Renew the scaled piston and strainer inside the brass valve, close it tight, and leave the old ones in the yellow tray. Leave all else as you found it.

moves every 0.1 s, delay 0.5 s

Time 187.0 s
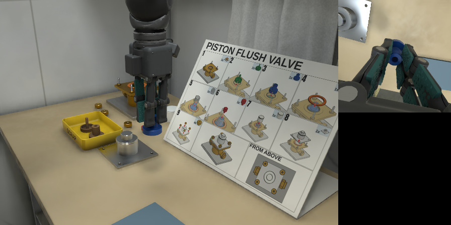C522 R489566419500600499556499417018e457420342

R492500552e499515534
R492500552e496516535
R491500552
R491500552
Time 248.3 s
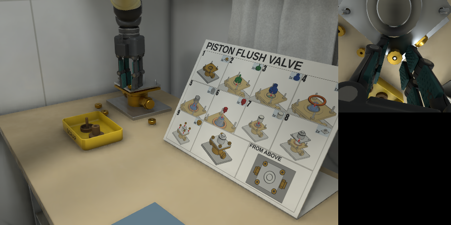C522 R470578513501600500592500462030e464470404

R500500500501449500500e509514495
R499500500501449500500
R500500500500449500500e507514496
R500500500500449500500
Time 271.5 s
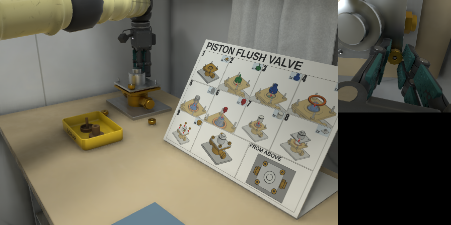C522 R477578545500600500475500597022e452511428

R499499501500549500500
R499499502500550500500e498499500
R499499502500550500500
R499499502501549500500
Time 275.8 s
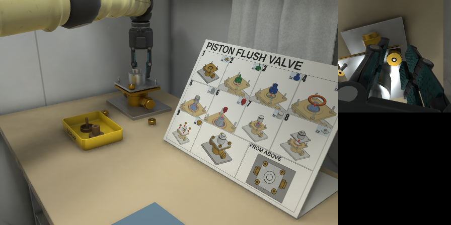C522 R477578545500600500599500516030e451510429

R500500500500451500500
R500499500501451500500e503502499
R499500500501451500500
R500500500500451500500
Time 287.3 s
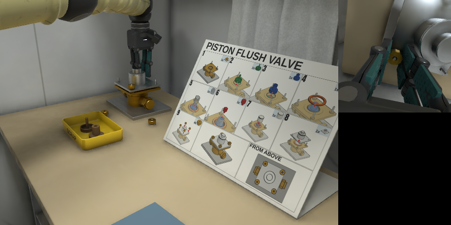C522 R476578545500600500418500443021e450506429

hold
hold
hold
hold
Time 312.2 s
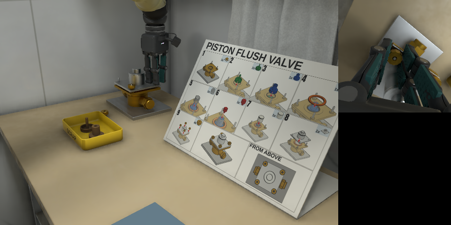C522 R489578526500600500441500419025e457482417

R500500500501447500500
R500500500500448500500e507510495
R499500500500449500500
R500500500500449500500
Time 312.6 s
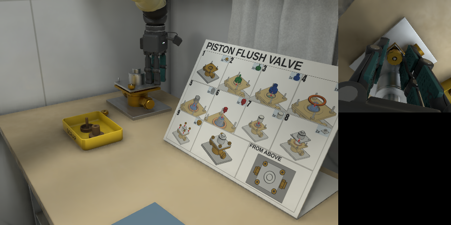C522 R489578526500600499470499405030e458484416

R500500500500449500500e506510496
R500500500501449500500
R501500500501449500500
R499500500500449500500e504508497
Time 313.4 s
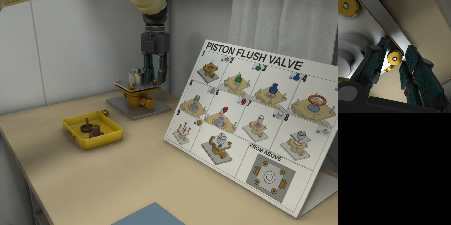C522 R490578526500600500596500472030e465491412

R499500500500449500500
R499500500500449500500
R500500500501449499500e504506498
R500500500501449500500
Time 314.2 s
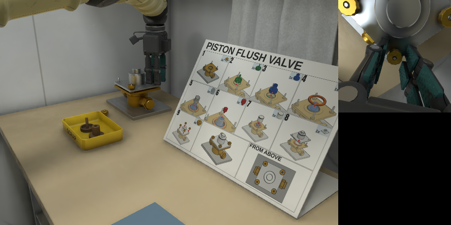C522 R489578526500600500528500596030e468497410

R499499500501449500500e505514497
R500501500500463500500e503514498
R499500500500484500482
R498500500500499500500
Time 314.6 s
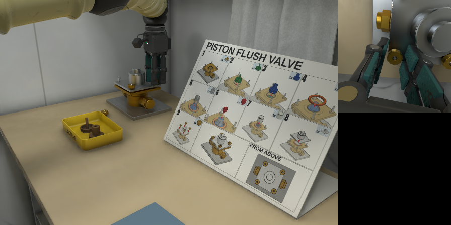C522 R490578526500600500451500587030e469501409

R499500500500505500500
R499500500500518500500e497488503
R500500500500536500500e494478505
R500500500499547500500
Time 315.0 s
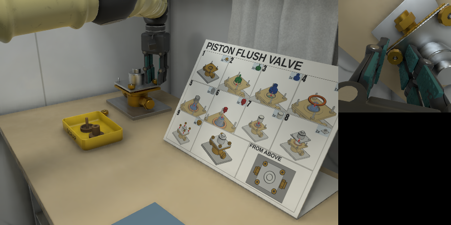C522 R490578526500600500406500535030e471506408

R500500500499551500500e496491503
R500500500499551500500
R500500500499551500500e496493503
R500500500499552500500e497495503
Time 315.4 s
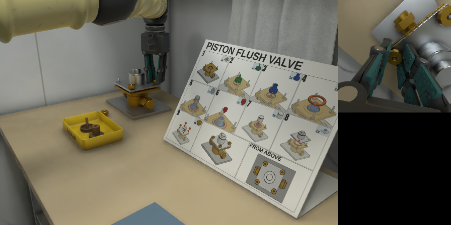C522 R489578526500600500410500545021e470504408

R500500500499551500500
R500500500499551500500e495493504
R500500500499552500500
R500500500499552500500e495494504
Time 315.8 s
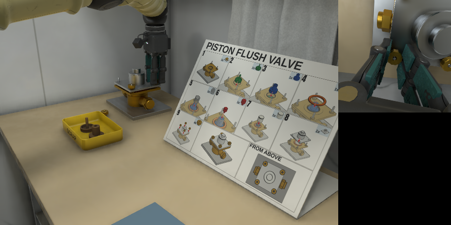C522 R489578526500600501465499594021e469498409

R500500500499551501500
R500500500499552501500
R500500500499552501500e494494505
R500500500499552500500
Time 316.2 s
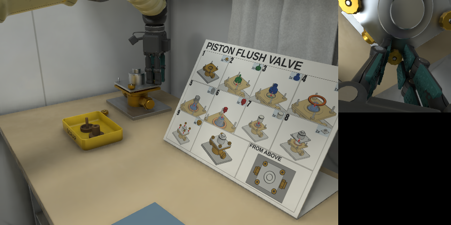C522 R489578526501600501542499591021e467495410

R500500500500551500500e496494503
R500500500500551500500
R500500500500552500500
R500500500499551500500e493493503
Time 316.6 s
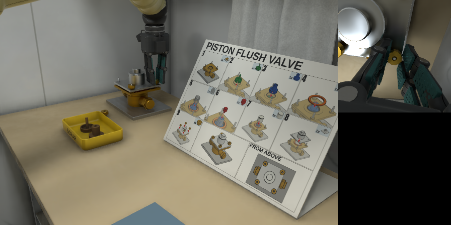C522 R489578526501600500594499533021e465491412

R499500500499551500500
R499500500500552500500
R499500500500552500500e493492505
R500500500499551500500
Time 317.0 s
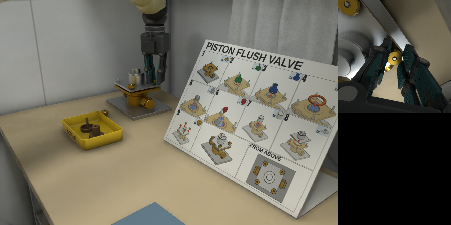C522 R489578526501600500590499456021e463488414

R500501500499552500500
R499501500499553500500e489492507
R499501500499543500500
R500500500499522500500
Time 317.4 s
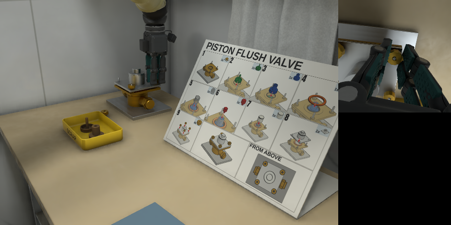C522 R489578526500600500531500405021e459484416

hold
hold
R500500500500506501500
R499500500500513501500
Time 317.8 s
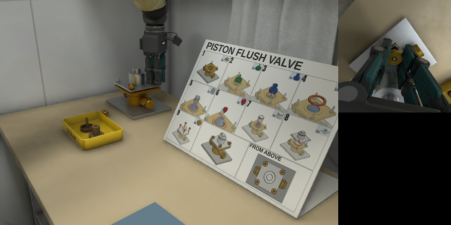C522 R489578526500600500446500416021e454480419

R499500500500515500500
R499500500500515500500e500500501
R499500500500515500500
R500500500500515500500
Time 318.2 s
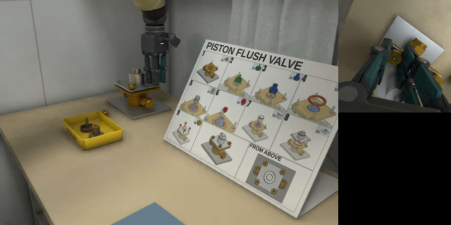C522 R489578526500600500437500422021e454479419

R499500500500515500500
R499500500500515500500
R499500500500515500500
R499500500500515500500
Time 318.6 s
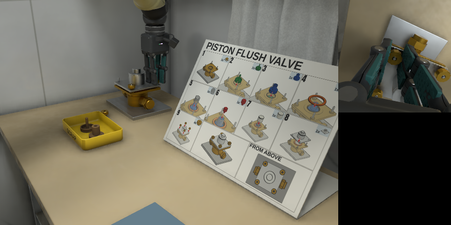C522 R489578526500600500422500437021e453479419

R499500500500515500500
R500500500500515500500
R500500500500515500500
R500500500500514500500e499500501
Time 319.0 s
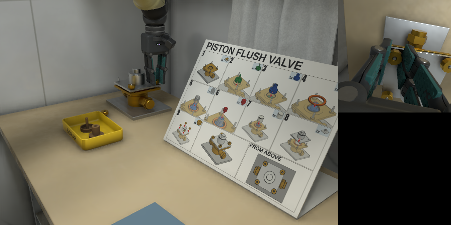C522 R489578526500600500408500460021e451477421

R500500500500514500500
R500500500500515500500
R500500500500516500500
R500500500500514500500
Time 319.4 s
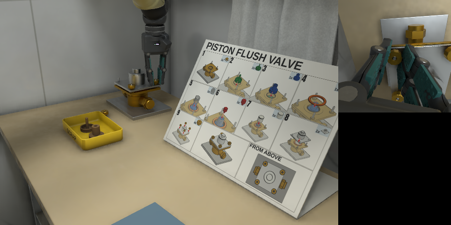C522 R489578526500600500402500479021e450476422

R500500500500508500500
hold
hold
R500500500500498501510
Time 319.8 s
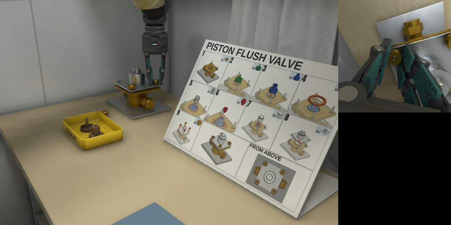C522 R489578526500600500400500502021e448475422

R500500500500492500509
R500500500500474500500e509505495
R500500500500457500500
R501500500500451500500
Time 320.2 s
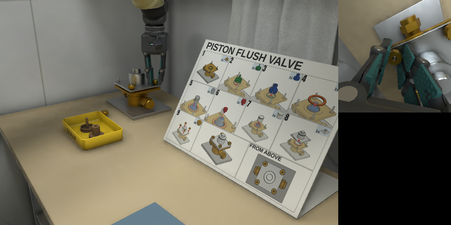C522 R489578526500600500401500515021e447475423

R500500500500450500500e513509493
R499499500500449500500
R500500499500449501500
R500501499500449501500
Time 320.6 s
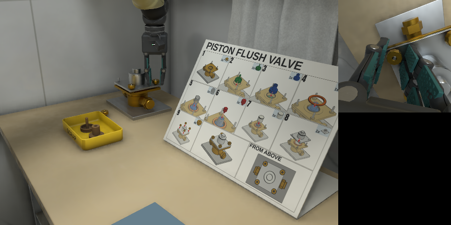C522 R489578526500600500400500496030e449476422

R499500501500450500500e511511493
R499499501501450500500
R500500499501450500500
R500500500500449500500
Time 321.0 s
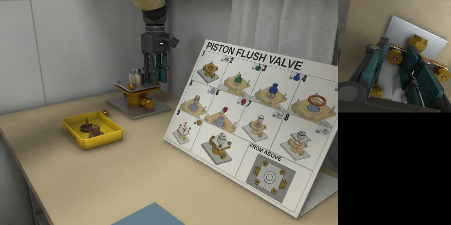C522 R489578526501600500431500427030e454479419

R500500500500449500500e507509496
R500500500500449500500
R500500499500453500500e508510495
R499500500500471500500
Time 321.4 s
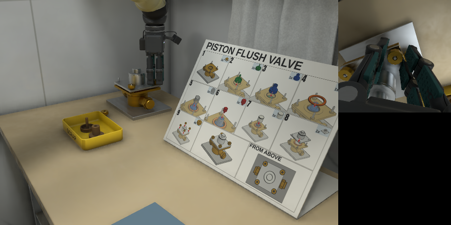C522 R489578526500600500502500400030e459483416

R499500500500491500482
R499500500500502500500
R500500500500505500500
R500500500500504500500
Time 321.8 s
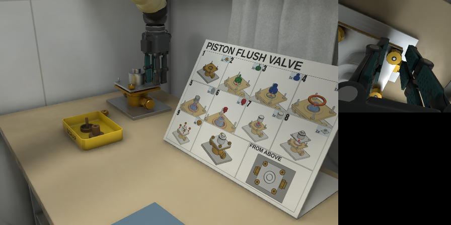C522 R490578526500600499572499431030e461487414

hold
hold
R500500500500507500500
R500500500500513500500
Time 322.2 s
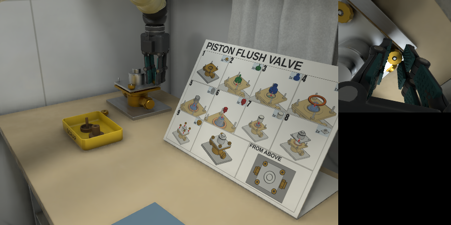C522 R489578526500600499587499450022e463488414

R500500500500515500500
R500500500500516500500
R500500500500516500500
R499500500500516500500
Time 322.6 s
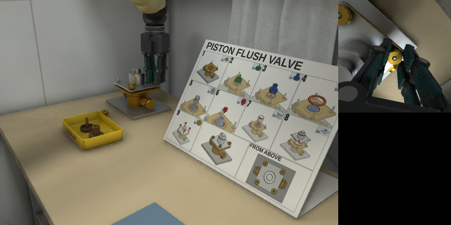C522 R489578526500600499585499447021e462488414

R499500500500516500500
R499500500500516500500e499499501
R500500500500516500500
R500500500500515500500
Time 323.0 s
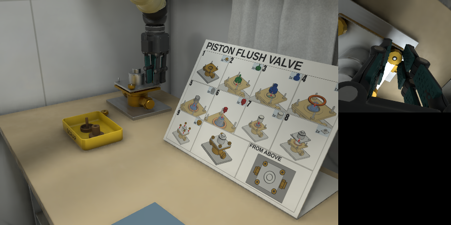C522 R489578526500600500572500431021e461487414

R500500500500512500500
R500500500500509500500
R500500500500507500500
R500500500500506500500
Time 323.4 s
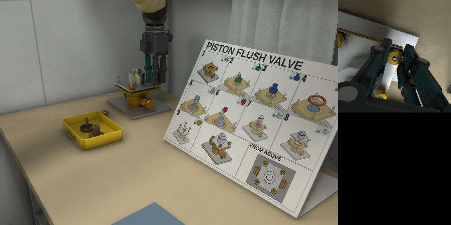C522 R489578526500600500554500416021e461486415

R500500500500506500500
R500500500500506500500
R499500500500510500500
R499500500500514500500
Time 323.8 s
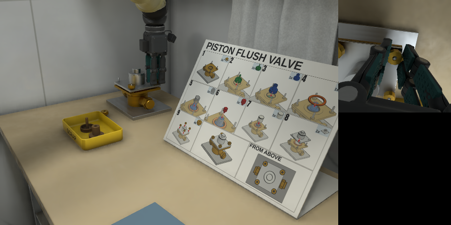C522 R489578526500600500540500408021e460485415

R499500500499515500500e499501501
R500500500499516500500
R500500500500516500500
R499500500500516500500
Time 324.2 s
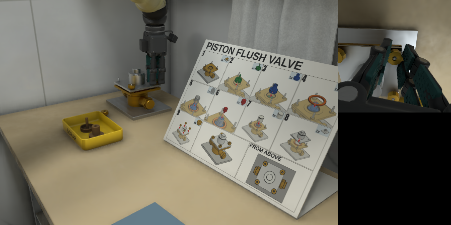C522 R489578526500600500532500405021e459484416

R499500500500511500500
hold
hold
R499500500500502500510
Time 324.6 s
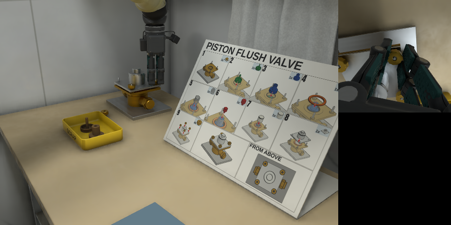C522 R489578526500600499511499401021e459484416

R500500500500502500509
hold
hold
hold
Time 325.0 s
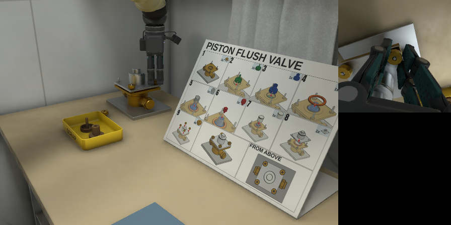C522 R489578526500600500498500400021e458483417

hold
R499491500
R499482500
R500477499
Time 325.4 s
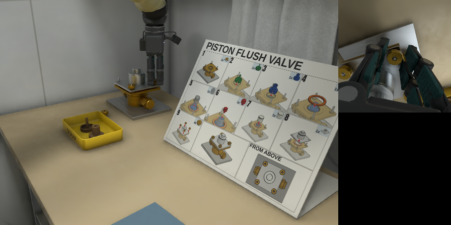C522 R489578526500600500497500400030e458483417

R498477499500497500506
R488478496500483500500e503484490
R476480491500469500513e507480484
R466485485500462500500e507477481
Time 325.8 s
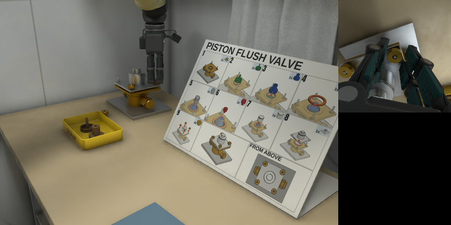C522 R489576526500600500497500400030e458482417

R458493483500461501505e506479482
R455498483500463501500e506483483
R455499483500463500505e506486485
R456503482499462500500e506492488
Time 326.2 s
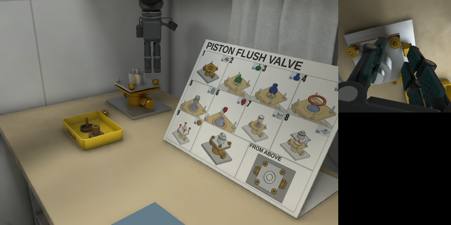C522 R484565524501600500521500402044e458473412

R457508483499460501503e507498491
R465520486500457501500e510509495
R474531490500456501500e512521499
R485541494499458501500e512531504
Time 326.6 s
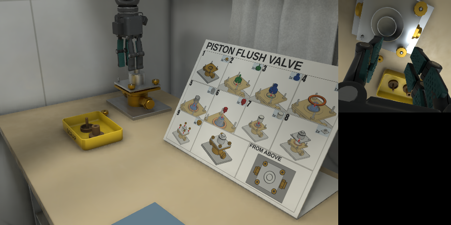C522 R467563518501600500567500425052e460466406

R494543498500463500500e511534506
R498536499500472500500
R499526499500480500500
R499513500500489500500
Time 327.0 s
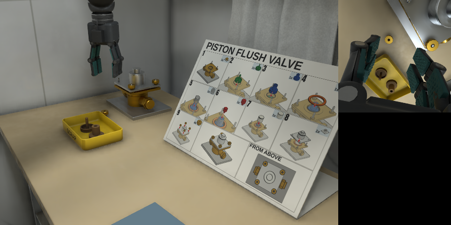C522 R450569511501600500598499480057e463464401

R499504500
R500500500
hold
R500501500501501500477
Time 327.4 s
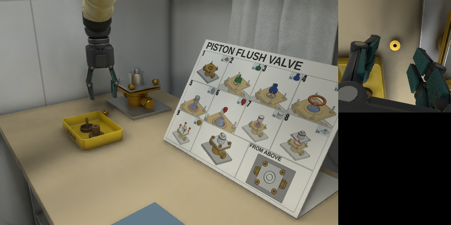C522 R448586510501600499595499531057e468478403

R500511500
R501522500e502515504
R501526501
R500524500
R499514499500500500500
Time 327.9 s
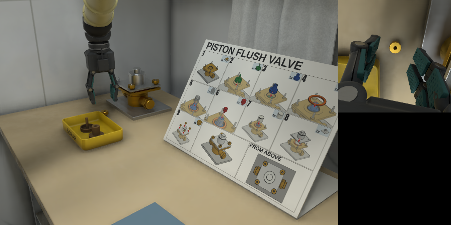C522 R447588510501600500593499536057e468480404

hold
hold
R500500500500500500478
hold
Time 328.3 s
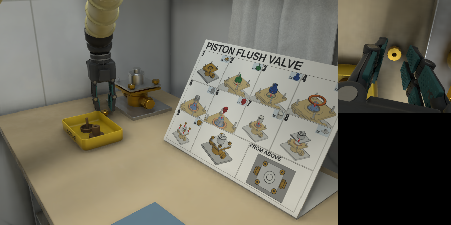C522 R448598510501600500593499536034e469485405

hold
hold
R500499500
hold
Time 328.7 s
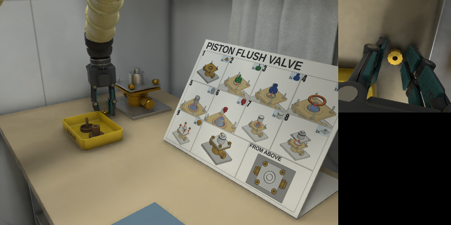C522 R448600510501600500593499536034e468487406

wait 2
R500494500
R500486500500496500500
R500473500500478500500e505493491
R500463500500460500500e508493487
R500459500500452500500e508493487
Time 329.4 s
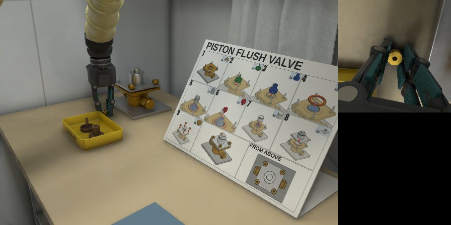C522 R448600510501600500593499536021e468487406

R500459500500450500500e507494488
R500461502500449501500e505495491
R501462503500450500500e505499493
R502467507500451500500e505508497
